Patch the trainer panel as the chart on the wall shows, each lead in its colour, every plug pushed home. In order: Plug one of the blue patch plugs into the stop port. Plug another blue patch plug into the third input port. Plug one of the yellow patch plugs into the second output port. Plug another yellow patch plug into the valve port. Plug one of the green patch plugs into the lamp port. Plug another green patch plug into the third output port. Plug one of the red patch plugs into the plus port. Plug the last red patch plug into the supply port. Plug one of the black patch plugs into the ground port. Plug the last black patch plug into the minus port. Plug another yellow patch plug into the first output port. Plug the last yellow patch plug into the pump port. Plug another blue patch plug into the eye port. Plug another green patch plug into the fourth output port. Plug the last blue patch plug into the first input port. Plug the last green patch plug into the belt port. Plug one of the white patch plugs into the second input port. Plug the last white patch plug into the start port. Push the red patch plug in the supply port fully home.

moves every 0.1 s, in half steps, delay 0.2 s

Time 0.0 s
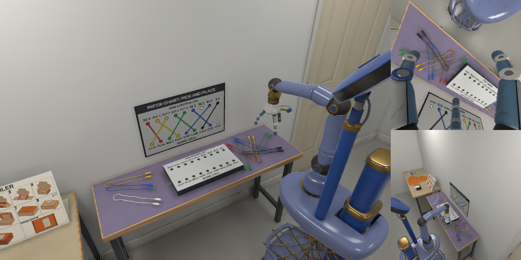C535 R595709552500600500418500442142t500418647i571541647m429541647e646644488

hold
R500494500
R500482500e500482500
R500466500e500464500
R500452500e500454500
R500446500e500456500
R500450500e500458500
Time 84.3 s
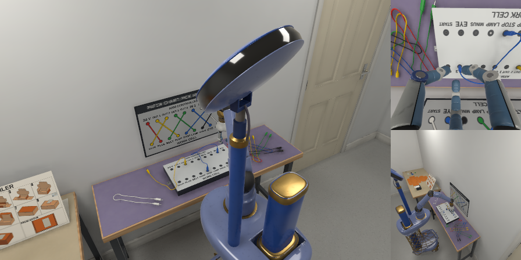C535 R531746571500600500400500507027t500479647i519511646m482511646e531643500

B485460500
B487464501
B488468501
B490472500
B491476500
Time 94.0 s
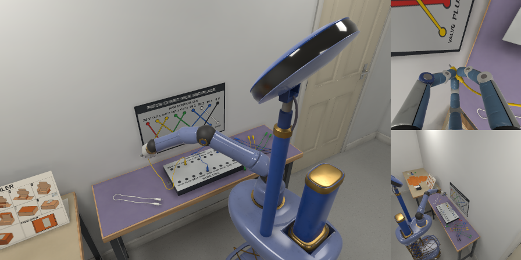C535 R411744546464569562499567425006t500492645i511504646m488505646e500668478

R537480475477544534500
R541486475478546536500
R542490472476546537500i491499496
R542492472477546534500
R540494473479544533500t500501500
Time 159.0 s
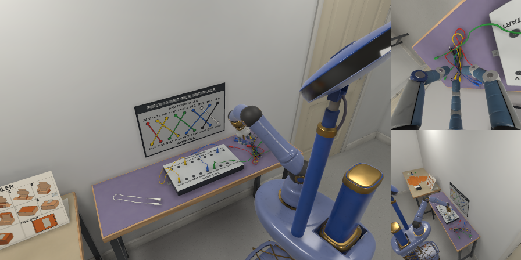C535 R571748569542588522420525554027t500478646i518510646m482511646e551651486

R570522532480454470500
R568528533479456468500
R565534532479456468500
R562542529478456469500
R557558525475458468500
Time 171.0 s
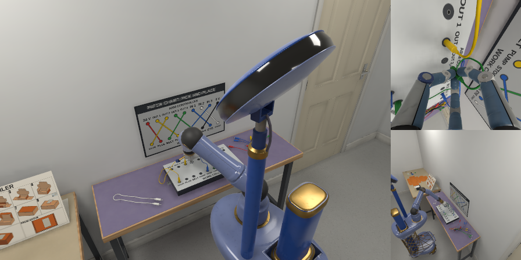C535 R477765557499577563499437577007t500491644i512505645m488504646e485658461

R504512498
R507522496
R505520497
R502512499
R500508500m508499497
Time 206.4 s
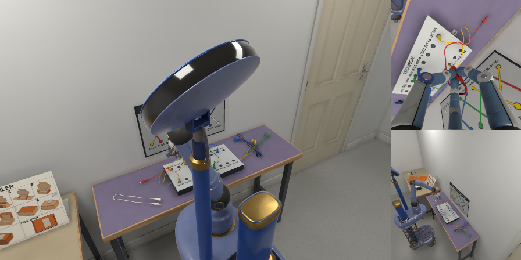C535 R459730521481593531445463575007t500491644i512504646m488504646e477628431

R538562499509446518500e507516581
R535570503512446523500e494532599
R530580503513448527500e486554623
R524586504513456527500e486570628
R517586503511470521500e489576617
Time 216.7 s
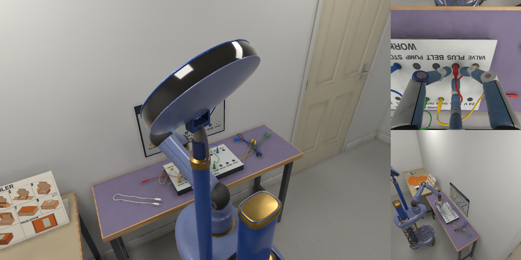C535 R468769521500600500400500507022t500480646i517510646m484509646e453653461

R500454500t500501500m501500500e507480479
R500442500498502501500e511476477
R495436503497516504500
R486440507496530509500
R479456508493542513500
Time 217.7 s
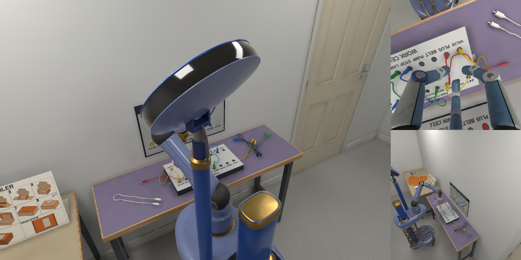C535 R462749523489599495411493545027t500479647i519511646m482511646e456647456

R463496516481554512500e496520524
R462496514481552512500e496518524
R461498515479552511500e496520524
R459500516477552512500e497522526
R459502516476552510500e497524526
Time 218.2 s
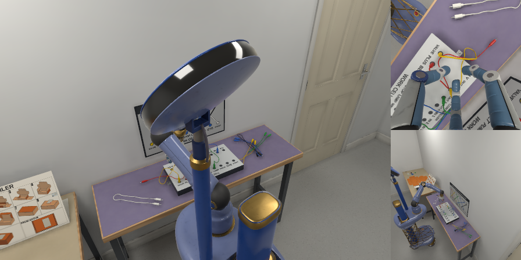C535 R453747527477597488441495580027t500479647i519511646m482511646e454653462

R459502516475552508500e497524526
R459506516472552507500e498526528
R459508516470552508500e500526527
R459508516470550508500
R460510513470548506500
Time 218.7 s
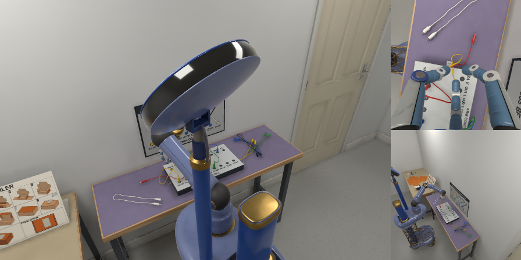C535 R441747531461590481489516598027t500479647i519511646m482511646e453659469

R460514513467548505500
R460518513464548505500
R460522513464546505500
R461526511463544503500
R462534510462544504500e497542526
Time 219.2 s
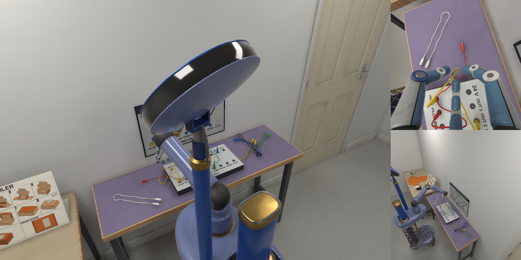C535 R429750535448582475530544585027t500479647i519511646m482511646e454667476

R463542507461542502500
R464556505461540502500
R467570501462538501500
R472576498471528501500
R478574496484516499500
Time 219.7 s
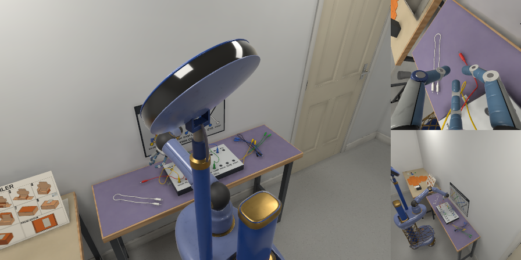C535 R420758537438573470554567552027t500479647i519511646m482511646e454678484

R485560496494508501500e492544506
R492542497e496530504
R496522497e497516504
hold
hold
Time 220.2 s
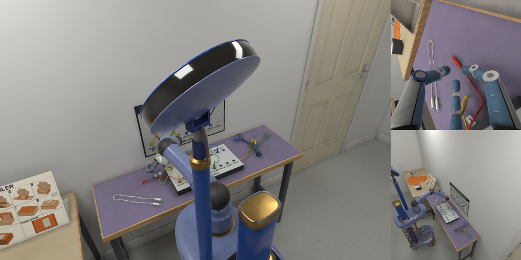C535 R413776536432567468561575528027t500479647i519511646m482511646e454690488

hold
hold
R479506488501504497500
R458514479501508497500
R453526472500510500500
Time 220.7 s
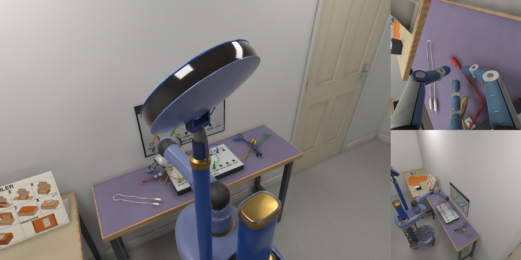C535 R413777536432567469561574528027t500479647i519511646m482511646e453691488

R462534479500510500500
R478534487
R487528491
R496516496
R499508498i500501501
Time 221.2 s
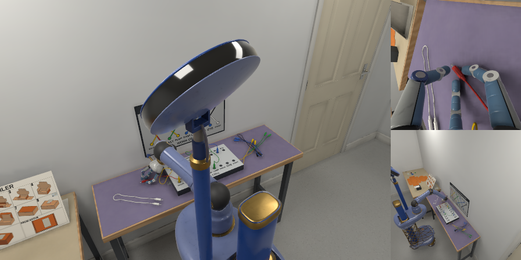C535 R403785531431567474563574524027t500479647i519511646m482511646e449692484

hold
Ri500503502m499504502
Ri500504502
Ri500505502m499505502
Rm499506501
Ri500506501
Rt500503500i497502501m502503501
R496506497t500505500i495500501m504500501
R495506498t500505500
Rt500505500i494499500m505500500
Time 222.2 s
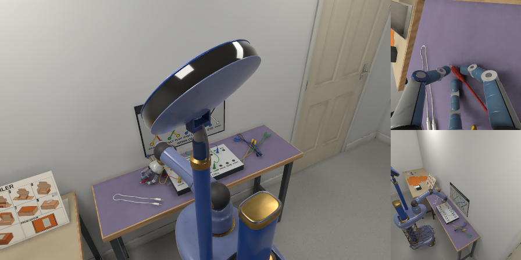C535 R403785531431568474563574524023t500480647i517508647m482508646e448692484

R497506499t500505500m505500500
Rt500502499i497500499m503501499
Rt500504498i493499497m506499498
Rt500504497i491498496m508499496
Rt500504498m508499497
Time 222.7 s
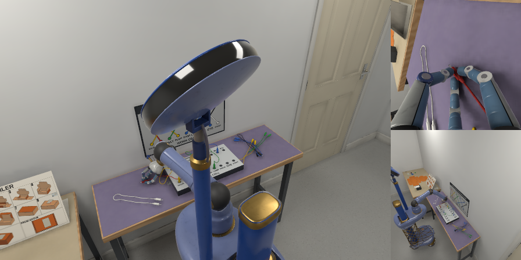C535 R403786531431567474563574524011t500487646i513504646m486505646e448693484

R500492500
R500482500e494492492
R500470500m508498497
R500462500
R500446500i492498496
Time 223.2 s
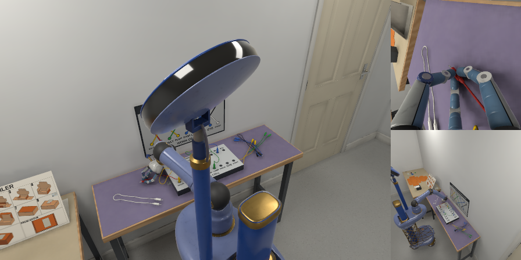C535 R403784530431568474563574524007t500491644i511504646m487505646e448692483

R500436500
R500454500
R500482500
hold
Ri492499496
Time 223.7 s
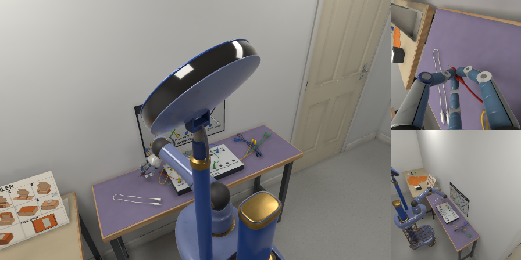C535 R403772531431568474563574524007t500491644i511504646m487504646e448683480

R500492500
R500460500
R503422501503498501500e503454479
R510394502515490504500t500500501m509498496e505436470
R515388504528480506500e511430468
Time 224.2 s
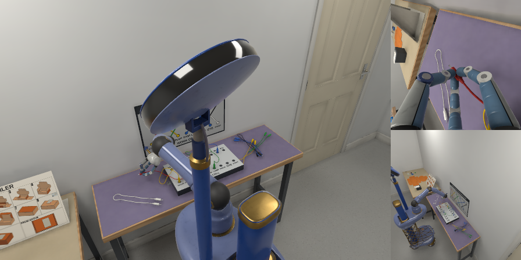C535 R403766531431567474563574524007t500491644i511504645m487504646e449681480

R521408505538472510500i491500497e514438470
R525432505545466509500
R530454507547462508500t500500499
R533466508548462507500i491499496
R537476511548462507500
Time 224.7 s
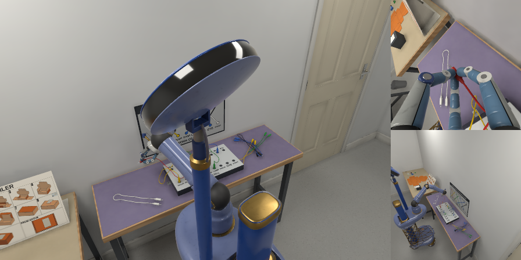C535 R408743532431570480549565558007t500491645i511504646m487504646e451665472

R537480511548462507500e509480491
R538488510547462505500t500501500i493498497m507499497e507486492
R538492510547462504500e508486494
R539496512548462503500
R542498512548460503500
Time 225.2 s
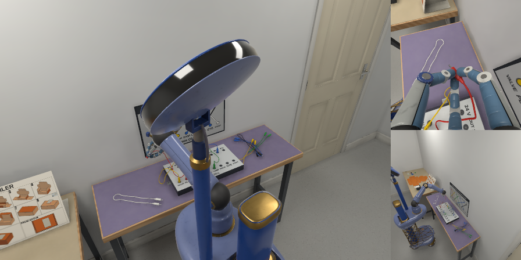C535 R417738535432572488522536590007t500490644i511504646m487504646e454658469

R541502511547462501500
R538504510547462499500
R540506509547462499500e506494499
R540510509547462499500e505498502
R538512510546462497500e506498504
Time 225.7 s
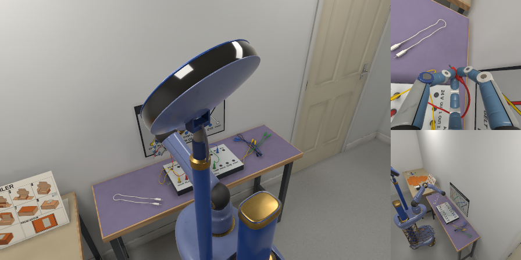C535 R428739538433574497485490598007t500491644i511504646m487504646e458655469

R538514510547462495500i492499496e506498504
R536518509547460495500e505500506
R533522508547460495500e504502507
R533528508546462493500t500501499i492498497m508498497e501506511
R531534509546462493500e499512512
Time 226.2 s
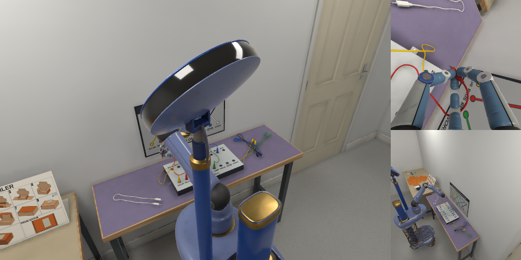C535 R437742540434575505456456578007t500491644i511504646m487504646e459654470

R526546507547460490500e496518515
R523558506545462491500t500501500e492526520
R517570503536470491500e488536524
R512576501526478494500e487544527
R507564501514488497500
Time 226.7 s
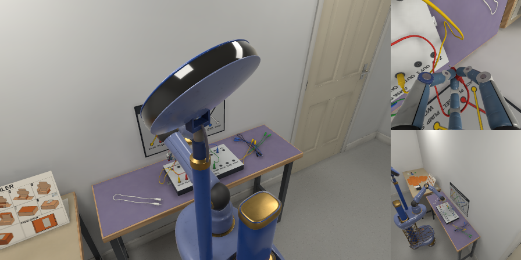C535 R445755543436575514431435530007t500491644i511504646m487504646e459658474

R503544501
R500520500502500499500
R499506498
hold
hold
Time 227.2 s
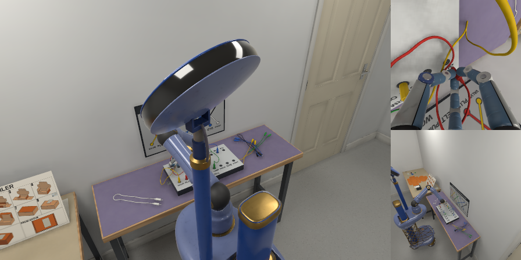C535 R446767543436575516427434518007t500491644i511504646m487504646e457667479

hold
R503502501
R506506499
R504508498
R502508499
R500508500
R500508500
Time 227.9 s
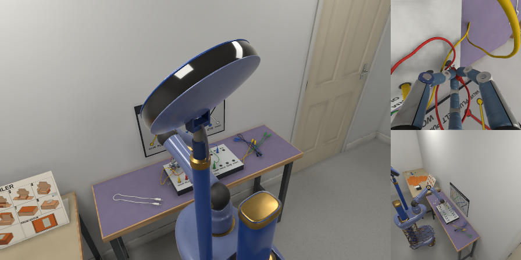C535 R447768543436575516427434519007t500491644i511504646m487504646e457667480

R500506500
R500506500
hold
hold
hold
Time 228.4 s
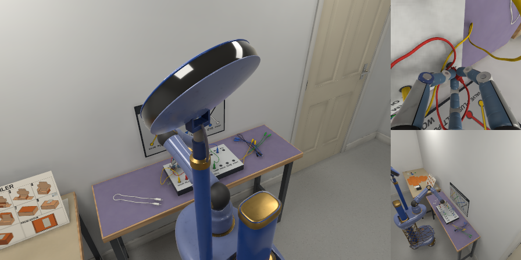C535 R447770543436575516427434519007t500491644i511504646m487504646e457668480

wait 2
R500504500t500504498i489496494m512497494
R500506500i488496494m512496494
R500508500
R500508500m512496494
R500508500
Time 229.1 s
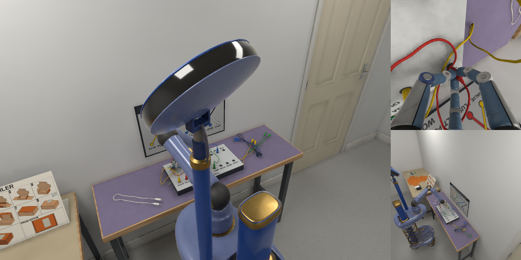C535 R447771543436575516427434519005t500493644i511504646m487504646e457669481

hold
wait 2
Rt500499500i492498496m508498496
Rt500492502i500503499m501502499
Rt500488503i506506501m496505501
Rt500488503i507506501m496506501
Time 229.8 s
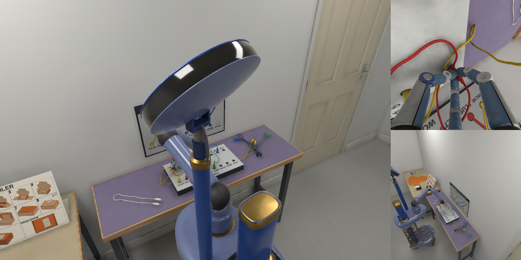C535 R447772543436575516427434519006t500493643i511504646m487505646e457669481

Rt500493502i506505501m496505501
Ri503502500m498502500
R500498500m499500500
R500498500498500496500t500499500
R496492500495494476500i499500500
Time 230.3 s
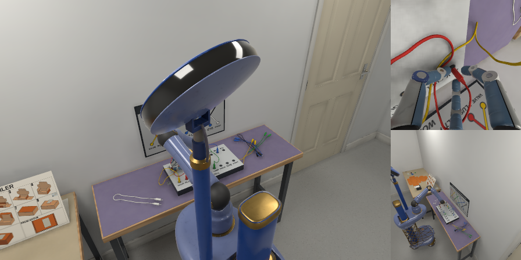C535 R447772543436575516427434519024t500480647i518510647m483511646e457670481

R490484503493488454500e455496451
R486478503490486440500e441508440
R485478505489486434500t500501500e438524444
R487480506491486437500e445538456
R489484505493488445500
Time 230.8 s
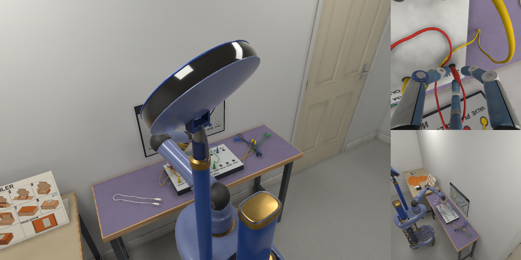C535 R446769543463593507409463515024t500480647i517510646m483510646e449669473

R492488502495492460500
R494492501496494475500
R496496502498496487500
hold
hold
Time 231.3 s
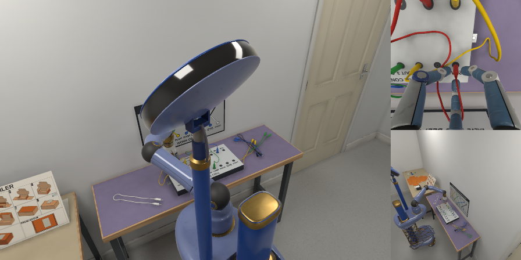C535 R445766543499600500400499508023t500481647i517510646m483510646e440678466

hold
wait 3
R498504501
R497506504
R497504504
hold
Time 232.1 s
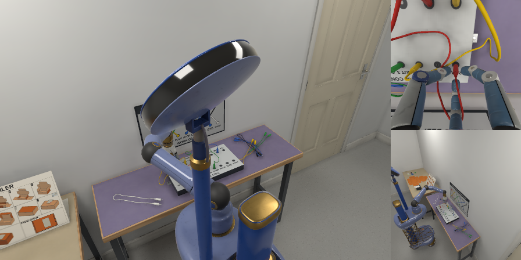C535 R444767544500600500400500508023t500481647i517510646m483510646e439679466

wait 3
R500498500t500505500i496497500m504498500
hold
R500498500t500505500i496497500m504498500
Rt500505500i496497500m504498500
R500500500t500505500i496497500m504498500
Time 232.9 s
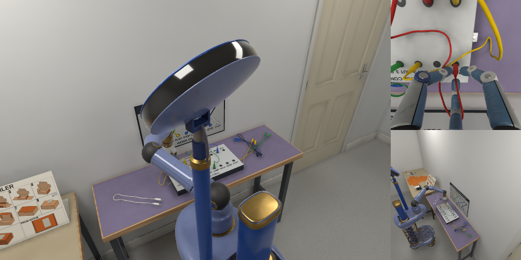C535 R444767544500600500400500508017t500484647i515509647m485509647e439679467

Rt500505500i496497500m504498500
Rt500505500i495498500m504497500
R500502500t500500499i495498500m504497500
R502504499i500500499m505497500
R501508497t500504498i495497497m504498498
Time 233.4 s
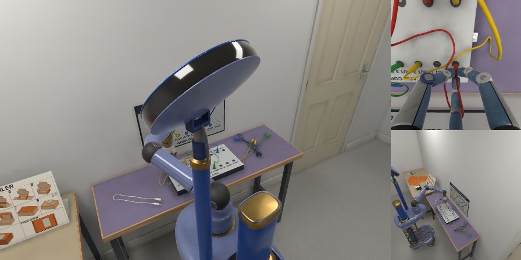C535 R444767544500600500400500508006t500490647i510505647m490506647e439679467

R501512497t500511496i489493493m510495493
R501514497t500516493i482490489m516492489
R502518499t500516492i481489488m517490488
R500522500
R500520500
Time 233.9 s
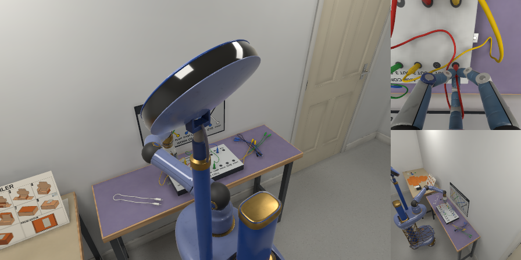C535 R444768544500600501400500507002t500492646i509506647m492505646e439679467

R499514498
hold
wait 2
R497510499t500510494i485491490m513492491
R497508499t500493499i502500497m497501498
R498506501t500475501i521511501m478512501
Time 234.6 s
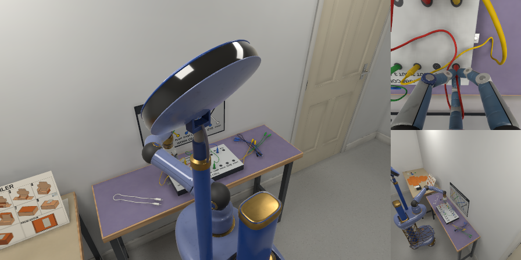C535 R445769544500600501400500507002t500492646i508506646m493505646e439680467

R500502500t500471501i527515501m472516501
R500494500t500472501i526515502m471517501
R500488500t500482499i514508500m478513499
R500480500t500487499m484510498e498496496
R498468501t500491499i501501499m489508498
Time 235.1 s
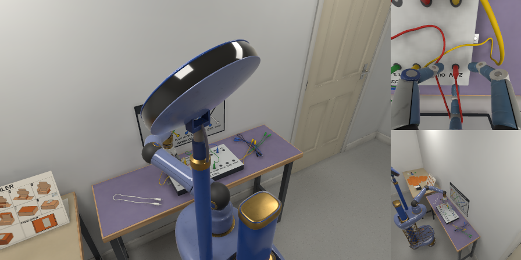C535 R444769544500600500400500507059t500463647i533519647m467518647e439680467

R498450501t500496500i498499499m496504499
R498434505t500507500i492496498m508497499
R496424506t500515499i486492497m515493498
R496422504t500518497i482490494m517492495e508470489
R500436500t500499501i506503502m495504502
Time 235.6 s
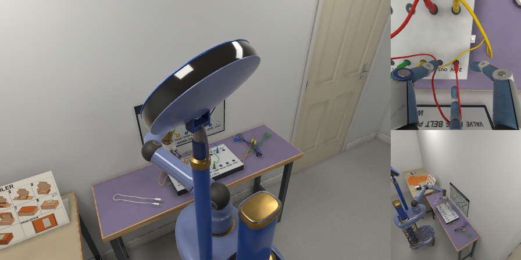C535 R445759543500600500400500508062t500457646i532519646m467517645e440676465

R500452500m490506503
R500472500i514508504
hold
hold
hold
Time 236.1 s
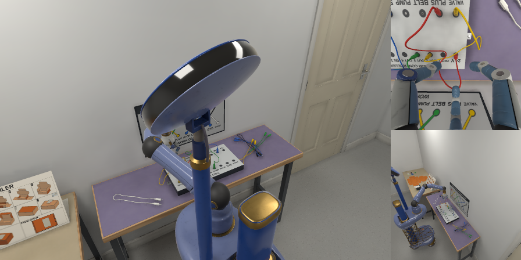C535 R444746544500600500400500507064t500460647i534520647m465520647e442669463

hold
B500498500
B499493500
B498486500
B497481500
B496476500
